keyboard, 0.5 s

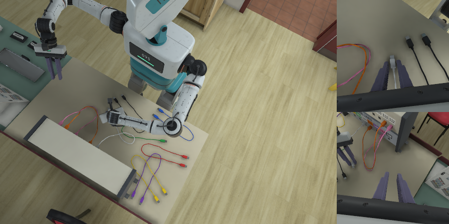R -434 1070 599, 0 87 -50, -100 0 0, 24. L -181 1303 509, -22 87 45, 90 0 43, 24. Base. Camera 2099, 13 92 37, 99 -13 0

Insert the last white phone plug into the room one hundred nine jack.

L> x24
